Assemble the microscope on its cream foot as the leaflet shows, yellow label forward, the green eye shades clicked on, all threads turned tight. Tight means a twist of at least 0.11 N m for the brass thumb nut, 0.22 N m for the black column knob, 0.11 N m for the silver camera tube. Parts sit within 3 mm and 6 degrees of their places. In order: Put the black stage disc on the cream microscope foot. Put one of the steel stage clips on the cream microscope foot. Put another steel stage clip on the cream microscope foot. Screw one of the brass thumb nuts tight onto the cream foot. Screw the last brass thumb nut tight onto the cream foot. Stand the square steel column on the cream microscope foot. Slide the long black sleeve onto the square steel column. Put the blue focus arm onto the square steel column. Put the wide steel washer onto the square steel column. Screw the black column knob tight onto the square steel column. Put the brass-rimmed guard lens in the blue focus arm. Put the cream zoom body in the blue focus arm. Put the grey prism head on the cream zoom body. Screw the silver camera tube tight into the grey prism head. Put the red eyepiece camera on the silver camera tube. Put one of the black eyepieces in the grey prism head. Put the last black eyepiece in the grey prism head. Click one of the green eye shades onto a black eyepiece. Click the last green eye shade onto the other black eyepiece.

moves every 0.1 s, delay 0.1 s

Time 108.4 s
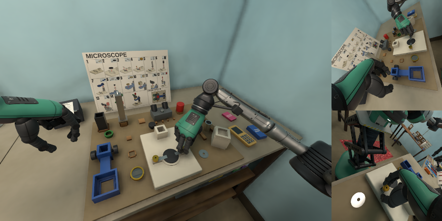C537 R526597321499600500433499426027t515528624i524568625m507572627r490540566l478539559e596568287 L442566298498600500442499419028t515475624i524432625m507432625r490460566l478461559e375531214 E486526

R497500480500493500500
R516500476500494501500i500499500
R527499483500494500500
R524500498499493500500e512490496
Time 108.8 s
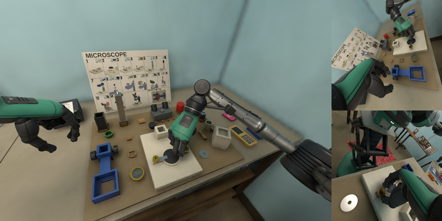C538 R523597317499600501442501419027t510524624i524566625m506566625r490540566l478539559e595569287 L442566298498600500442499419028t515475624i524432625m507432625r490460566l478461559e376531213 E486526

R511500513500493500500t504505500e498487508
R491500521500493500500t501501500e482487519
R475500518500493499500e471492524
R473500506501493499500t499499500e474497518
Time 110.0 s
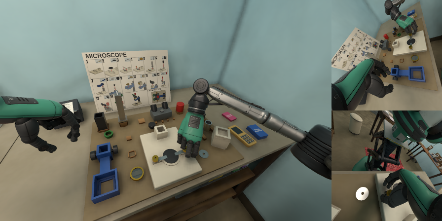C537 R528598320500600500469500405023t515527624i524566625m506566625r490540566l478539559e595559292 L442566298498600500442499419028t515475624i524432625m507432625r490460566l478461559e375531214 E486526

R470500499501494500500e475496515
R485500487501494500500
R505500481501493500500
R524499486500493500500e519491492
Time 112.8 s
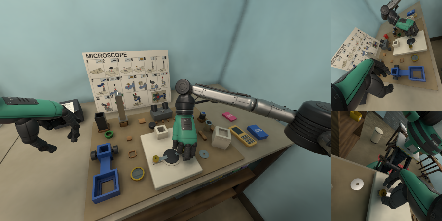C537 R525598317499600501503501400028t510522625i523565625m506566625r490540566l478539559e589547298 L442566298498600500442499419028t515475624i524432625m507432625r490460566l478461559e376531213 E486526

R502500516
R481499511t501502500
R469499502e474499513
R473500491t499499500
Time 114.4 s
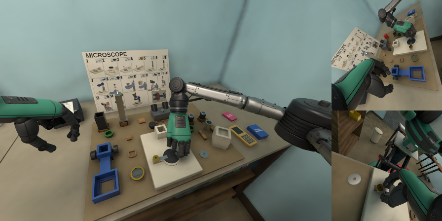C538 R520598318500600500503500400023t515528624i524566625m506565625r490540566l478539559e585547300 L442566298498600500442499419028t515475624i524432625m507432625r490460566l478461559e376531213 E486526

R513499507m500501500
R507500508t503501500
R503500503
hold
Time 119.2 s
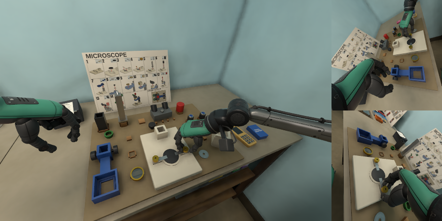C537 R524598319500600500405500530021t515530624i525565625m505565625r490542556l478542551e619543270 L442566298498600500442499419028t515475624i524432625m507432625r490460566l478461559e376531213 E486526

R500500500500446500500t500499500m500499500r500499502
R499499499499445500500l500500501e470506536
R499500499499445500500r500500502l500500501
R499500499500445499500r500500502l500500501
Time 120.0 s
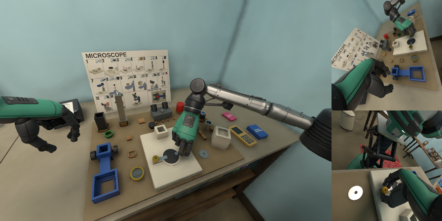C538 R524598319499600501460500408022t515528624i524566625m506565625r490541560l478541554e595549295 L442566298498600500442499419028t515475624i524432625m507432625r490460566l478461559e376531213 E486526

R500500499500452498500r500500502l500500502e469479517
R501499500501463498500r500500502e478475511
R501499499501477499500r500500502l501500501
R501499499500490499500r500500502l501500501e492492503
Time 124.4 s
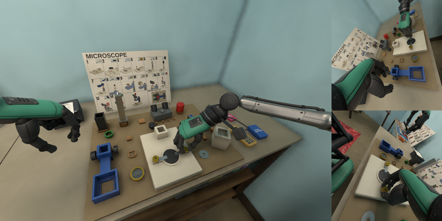C537 R524598319500600501400500492010t516535624i525559625m504560625r490543556l478542551e616539276 L442566298498600500442499419028t515475624i524432625m507432625r490460566l478461559e376531213 E486526

R500499500500512500500t507528488i495484493
R501499499500517499500
R501499499501526499500
R500500500500496500500
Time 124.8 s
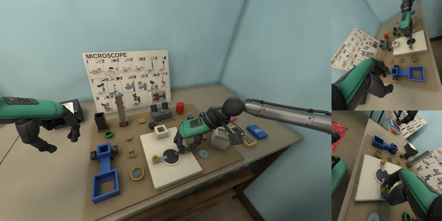C537 R524598319500600500401500513010t514535624i524559625m504560625r490543556l478542551e618539273 L442566299498600500442499419028t515475624i524432625m507432625r490460566l478461559e376531214 E486526

hold
hold
hold
hold
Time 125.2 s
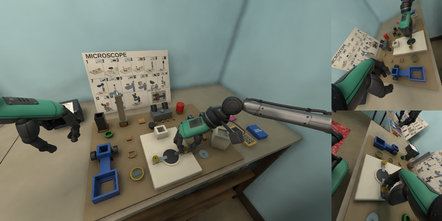C538 R524598319500600500400500505010t516534624i524560625m504559625r490543556l478542551e617540273 L442566298498600500442499419028t515475624i524432625m507432625r490460566l478461559e376531213 E486526

R501499499501500500500t505522492i498488495m501489495
R501499500501499500500t501508498i499496499m501496499
R501499500500498500500t500499500i500501500m500501500
R501499499500498500500t500499500i499501500
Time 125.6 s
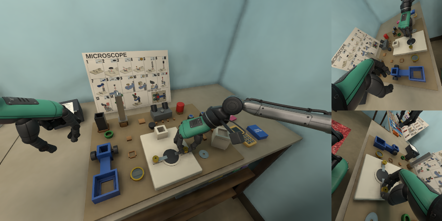C537 R524598319500600500400500504012t517533624i525561626m505560626r490543556l478542551e617540273 L442566298498600500442499419028t515475624i524432625m507432625r490460566l478461559e376531213 E486526

R501500499500498500500t500498499i499501499m499501499
Rt500498500i499501500m500502500
Rt500494500i500504500m500505500r500499501l500499501
R500499499t499495500i500504500m501506500r500500503
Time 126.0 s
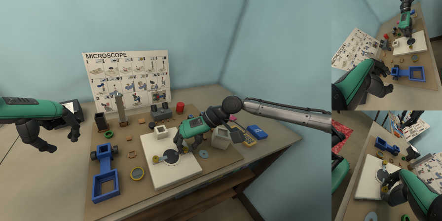C537 R524598319500600500400500502017t517531624i524564626m504562625r490543556l478542551e617540274 L442566298498600500442499419028t515475624i524432625m507432625r490460566l478461559e376531213 E486526

Rt499497500m502504500r500499504l500499504
Ri499500500m502501500r500499503
Rt499498500i500501500m501501500r500497504l501499506 L500498499t500503500i500497500m500497500
Ri500501500r500498504l501500503 L501492502500498500500t500506500i500494500m500494500
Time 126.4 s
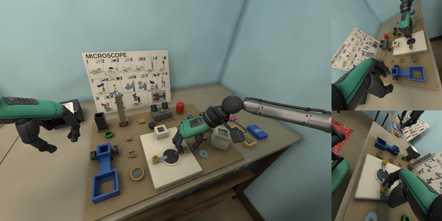C537 R524598319500600500400500502025t516527624i524567626m506567625r490542560l478540555e617540274 L442566298498600500442499419028t515475624i524432625m507432625r490460566l478461559e376531213 E486526

R500499499r500498503l500500503 L503485508500495500500t500505500
Rr500500502l500500502 L506480521500489500500
R500498499r500500502 L509478536500482500500
R501493499 L512479549500477501500
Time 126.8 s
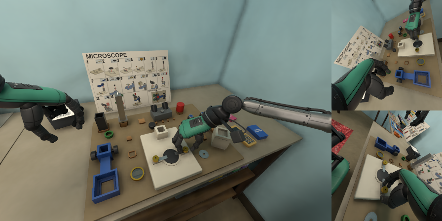C537 R524598319500600500400500502028t515525624i524568626m506568625r490540564l478540559e617540274 L444560305499600500452499412039t515480624i524426625m507426625r490460566l478461559e377528219 E486526

R503486500500501500500r500501501l501499501 L514482558501475501500e524472553
R509477504500502500500 L516488561501474500500
R516470508500503500500 L516492562501473500500
R526465515500504500500 L516498562501473501500
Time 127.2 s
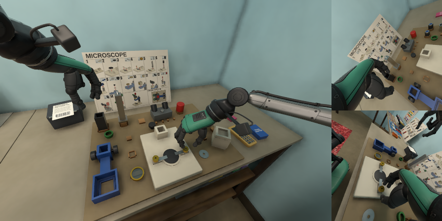C538 R527591320500600501400500504028t515525624i524568626m506568625r490540566l479539560e618539272 L450553329499600499486499401039t515480624i524426625m507426625r490460566l478461559e386517240 E486526

R535464520500505500500 L515503561502473501500
R540465523500505500500 L514510555502475501500e548496544
R542468524500505500500 L512515545501479501500e545499535
R543471525500506500500 L507517529501485501500
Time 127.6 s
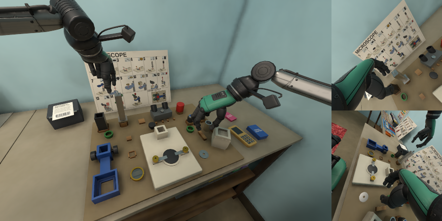C538 R539578328500600501400500510028t515525624i524568626m506568625r490540566l479539560e621537267 L455554351498600499520500402039t515480624i524426625m507426625r490460566l478461559e405513261 E486526

R544474525500506500500 L503516515501492500500
R545476526500505499500 L500509505502497500500
R545480526500505499500
R541488524500505500500
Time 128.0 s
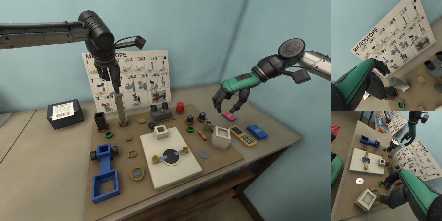C537 R558567339499600501402499518028t515525624i524568626m506568625r490540566l479539560e621536266 L457559360498600500533500406039t515480624i524426625m507426625r490460566l478461559e414515267 E486526

R535498520500504499500 L500500499
R524506513500502499500
R512509506500501499500
R504506501
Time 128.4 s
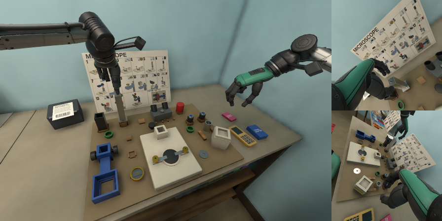C537 R573565348499600500403499523028t515525624i524568626m506568625r490540566l479539560e620536268 L457560360498600501533501406039t515480624i524426625m507426625r490460566l478461559e414515267 E486526

R501502500
hold
hold
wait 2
R499499498
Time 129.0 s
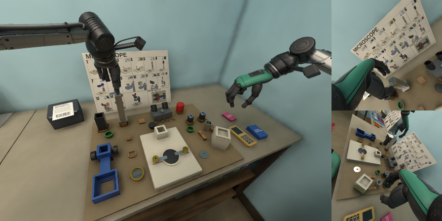C537 R574566349500600500403500524028t515525624i524568626m506568625r490540566l479539560e620536268 L457560360498600501533501406039t515480624i524426625m507426625r490460566l478461559e414515267 E486526

R499499499
hold
hold
hold
L499504499
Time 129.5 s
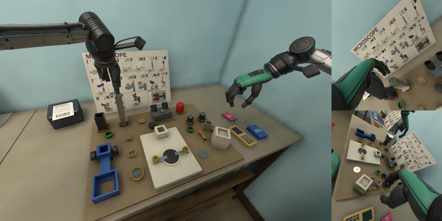C537 R574566349500600500403500524028t515525624i524568626m506568625r490540566l479539560e620536268 L457560360498600501533501406039t515480624i524426625m507426625r490460566l478461559e414515267 E486526

L499510499500499500500
L499517498
L499519498t500497500i500502500m500502500
L499517499t500495500i500504500m500504500
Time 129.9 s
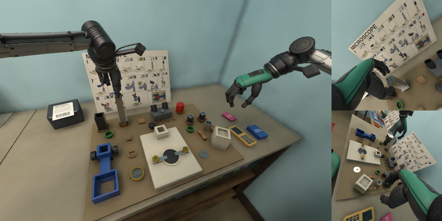C537 R574566349500600500403500524028t515525624i524568626m506568625r490540566l479539560e620536268 L457565360498600500534501406039t515480624i524426625m507426625r490460566l478461559e413516268 E486526

L500512499500499500500t500495500i500504500m500504500
L500506499t500496500i500504500m500504500
Lt500496500i500504500m500504500
Li500504500m500504500
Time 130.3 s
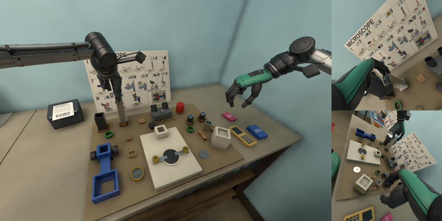C537 R574566349500600500403500524028t515525624i524568626m506568625r490540566l479539560e620536268 L457569360498600500535501406029t515475624i524431625m507430625r490460566l478461559e413519268 E486526

Lt500496500i500504500m500504500
Lt500501500i499504500m500505500
Lt500496499i499501500m500501500
Lt501487497i499504499m499504498r500499498l501500498
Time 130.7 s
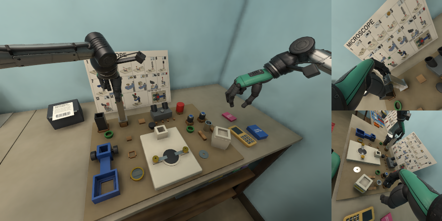C537 R574566349500600500403500524028t515525624i524568626m506568625r490540566l479539560e620536268 L457569360498600500535501406024t515474625i524435625m507435625r490460566l478461559e413519268 E486526

L500499498t502479494i499507498m499507497r500500497
L501492498t502479493i499509497m499509496r500500497l501500497
L501483499t502479493i499511497m500511496r500500497
L503472499r500500497l501500498e506488500
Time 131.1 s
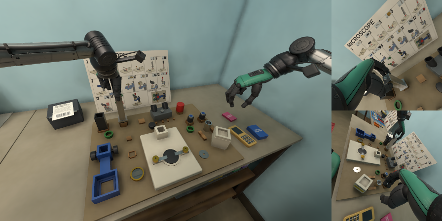C537 R574566349500600500403500524028t515525624i524568626m506568625r490540566l479539560e620536268 L457569360498600500535501406021t515470624i524434625m506434625r490460563l479460557e413519268 E486526

L507464496r500500497l500500498e509485500
Re500496500 L522461489t501480493r500500497l500500498e513484499
L539464482500501500500e519483503
L551472477r500499497l500499498e524483504
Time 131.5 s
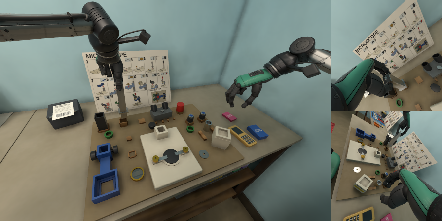C538 R574566349500600500403500524028t515525624i524568626m506568625r490540566l479539560e621535268 L463554357498600500535501406021t515470624i524435625m507435625r490460559l479460554e416513267 E486526

L556480475e528484505
L558489474
L558494474r500499499l500499499
L551505476
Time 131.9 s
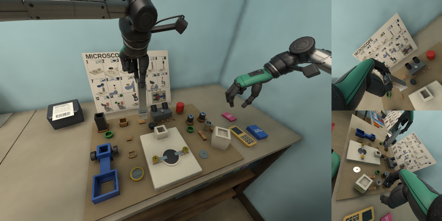C537 R574566349500600500403500524028t515525624i524568626m506568625r490540566l479539560e620535268 L486548347498600501534501406021t515470624i524435625m507435625r490459557l478459552e426506269 E486526

L542511480
L526515487r499498499
L513514493
L503508497e503501501
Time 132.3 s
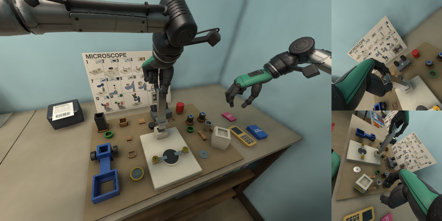C537 R574567349500600500403500524028t515525624i524568626m506568625r490540566l479539560e620535268 L501553340497600501534502406021t515470624i524435625m507435625r490457556l478458551e436506272 E486526

L500502498
hold
R500499498
hold
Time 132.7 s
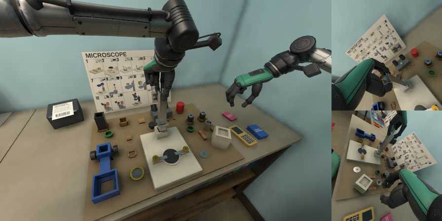C538 R574566349500600500403500524028t515525624i524568626m506568625r490540566l479539560e620535267 L502554340498600501534501406021t515470624i524435625m507435625r490457556l478458551e437506272 E486526

hold
hold
L500499498
L499501497501499501500
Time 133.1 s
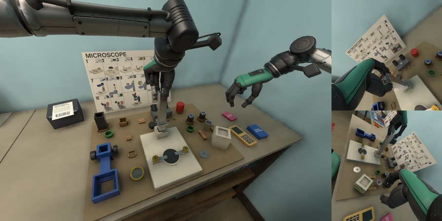C538 R574566349500600500403500524028t515525624i524568626m506568625r490540566l479539560e620535267 L501554340498600501534501406021t515470624i524435625m507435625r490457556l478458551e437506272 E486526

L499502497502498501500
L500502498
L500502498
L500503498
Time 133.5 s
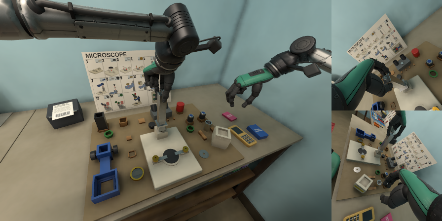C538 R574566349500600500403500524028t515525624i524568626m506568625r490540566l479539560e620535267 L501555340497600502536503407021t515470624i524435625m507435625r490457556l478458551e437506272 E486526

L500502499
hold
hold
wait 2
L500507498
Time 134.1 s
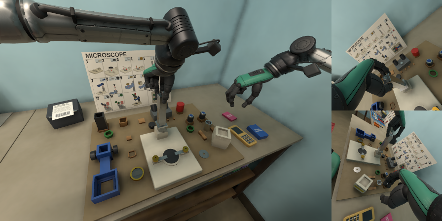C538 R574566349500600500403500524028t515525624i524568626m506568625r490540566l479539560e620535267 L501557340497600502536503407021t515470624i524435625m507435625r490457556l478458551e437507272 E486526

L500514498
L499516499t503480494l500500499
L499511499
L500506498
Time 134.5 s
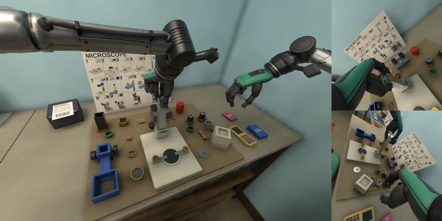C538 R574566349500600500403500524028t515525624i524568626m506568625r490540566l479539560e620535267 L501562340497600502536503407021t515470624i524435625m507435625r490457556l478458551e436509273 E486526

hold
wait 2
L500500499t501485496i499508498m499508497
Lt500495499i500503499m500503499
Lt500501500i500499500m500499500
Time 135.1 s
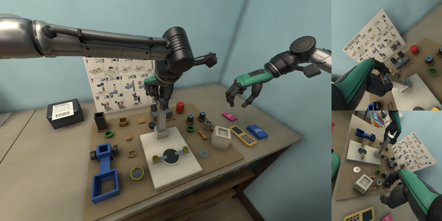C538 R574566349500600500403500524028t515525624i524568626m506568625r490540566l479539560e620535267 L501563340497600502536503407022t516471624i524434626m507434625r490457556l478458551e436510273 E486526

Lt500501500
Lt500502500i500498500m500498500
Lt500502500i500498500m500498500
Lt500505500i500495500m500495500r500501501l500501501
Li499497500m500497500r500501502l501503503
Lr500502506l500501504
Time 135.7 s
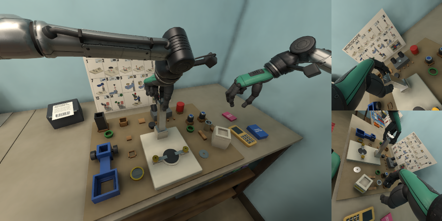C538 R574566349500600500403500524028t515525624i524568626m506568625r490540566l479539560e620535267 L501564340497600502536503407032t515476624i524429626m507429626r490458556l478459551e436510273 E486526

Lr500501504l501501503
Lr500501506l501500505
Lr500501505
L500497499r500501503l501500504
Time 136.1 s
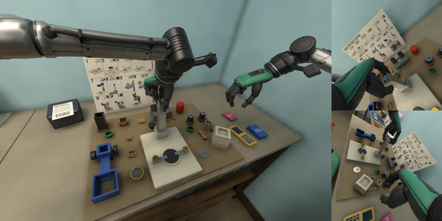C538 R574566349500600500403500524028t515525624i524568626m506568625r490540566l479539560e620535267 L501564340497600502536503407034t515478624i523429626m507429626r490459563l478461557e436510273 E486526

L500491498r500500502
L498483498l500500501
L489478499e492491494
L477478502500501499500t500502500i500498500m500498500e481491491
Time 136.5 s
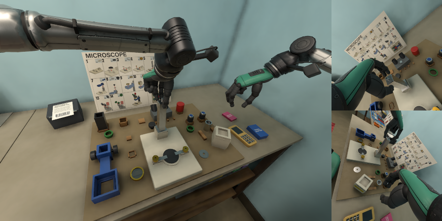C538 R574566349500600500403500524028t515525624i524568626m506568625r490540566l479539560e620535267 L500559340497600502536503407034t515478624i523429626m507429626r490460566l479461560e436508273 E486526

L459488505501501497500t500508500i500492500m500492500e465498489
L444502507501500496500i500493500e452507486
L436513508501500495500e448513483
L436518508502501494500e448517479
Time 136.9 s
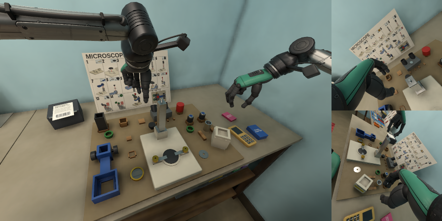C537 R573566349500600500403500524028t515525624i524568626m506568625r490540566l479539560e620535268 L482556343501600503535503406048t515484624i523422626m507422626r490460566l478461560e422508268 E486526

L437520508502501492500
L438522508503500491500
L439524509504500490500
L441528509504500490500e465526472
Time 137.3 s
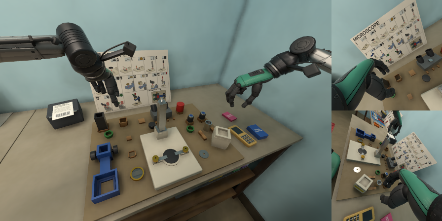C538 R574566349500600500403500524028t515525624i524568626m506568625r490540566l479539560e620535267 L456565347514599506534501406049t515485624i523421626m507421626r490460566l478461560e401516258 E486526

L447530508504500490500e474524477
L458531507504500490500e481523482
L475527505503500493500e489519490
L489519503502500496500e496511497
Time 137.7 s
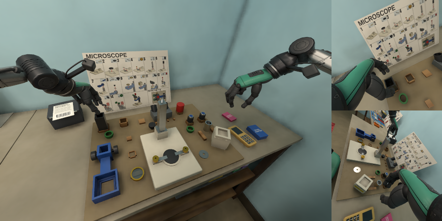C537 R574566349500600500403500524028t515525624i524568626m506568625r490540566l479539560e621535268 L437578351528595511534500406050t515485624i523421626m507421626r490460566l478461560e389527248 E486526

L498509501
hold
hold
hold
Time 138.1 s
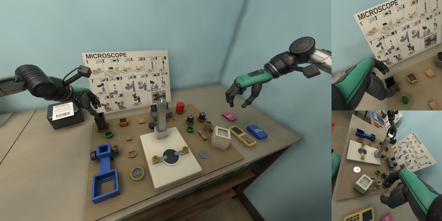C537 R574566349500600500403500524028t515525624i524568626m506568625r490540566l479539560e620535268 L435581352530595512534501406050t515485624i523421626m507421626r490460566l478461560e387530247 E486526

hold
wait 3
L500504499
L500510499
L500516499
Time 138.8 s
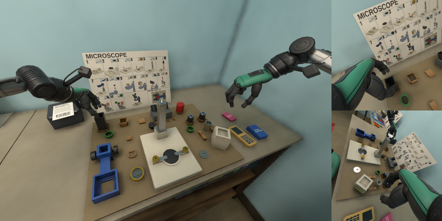C537 R573566349500600500403500524028t515525624i524568626m506568625r490540566l479539560e620535268 L436583352530595512534501406050t515485624i523421626m507421626r490460566l478461560e387530247 E486526

L500518499t500496500i500503500m500503500
L500517499t500493500i500506500m500506500
L500511499
L500506499t500495500i500506500m500506500
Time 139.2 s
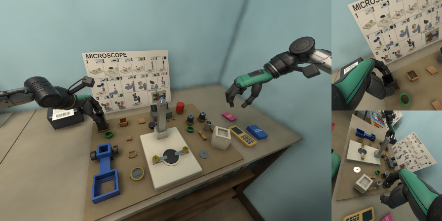C537 R573566349500600500403500524028t515525624i524568626m506568625r490540566l479539560e620535268 L436590352530595512533501406040t515480624i523426626m507425626r490460566l478461560e388533248 E486526

Lt500496500i500506500m500506500
Lt500496500i500506500m500506500
Lt500496499i500503499m499502499
Lt501486496i499506498m499505497r500500498l501500498
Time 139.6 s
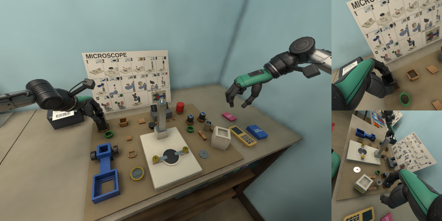C537 R573566349500600500403500524028t515525624i524568626m506568625r490540566l479539560e620535268 L436591352530595512534501406033t515479625i524430626m507430626r490460566l478461560e388533248 E486526

Lt502476493i499511497m499510496r500500497
Lt502474493i499513497m500512496r500500497l501500497
L500498499t502475493r500500497
L500492499i498514497r500500497l501500497
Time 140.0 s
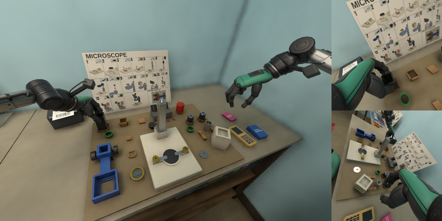C537 R574566349500600500403500524028t515525624i524568626m506568625r490540566l479539560e620535268 L436591352530595512534501406031t515476624i524431625m506431625r490460563l479461557e388533248 E486526

L502484499i498514496r500500497
L508473498r500500497l500500498
L516464496r500499497l500500498e504485503
L525456495e507479505
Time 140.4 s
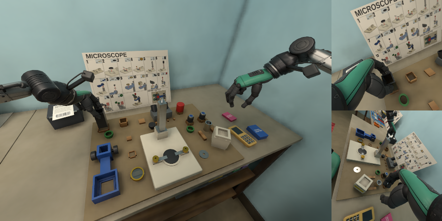C537 R574566349500600500403500524028t515525624i524568626m506568625r490540566l479539560e621535268 L438583352530595512534501406031t515476624i524431625m507431625r490460559l479461554e388531248 E486526

L533453494500499500500r500499498l500499498e510479508
L538452493e513479511
L540454492e516478513
L542457492500500500500i498513497m499512496r500499499l500499499e518479513
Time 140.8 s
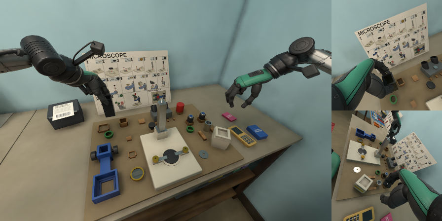C537 R574566349500600500403500524028t515525624i524568626m506568625r490540566l479539560e620535268 L451563349530595513535501406031t515476624i524431625m507431625r490459557l479460552e391522251 E486526

L544457492e522478515
L545461491e524479515
L547462490i499513496r499498499l500499500e526480515
L548464490e530479515
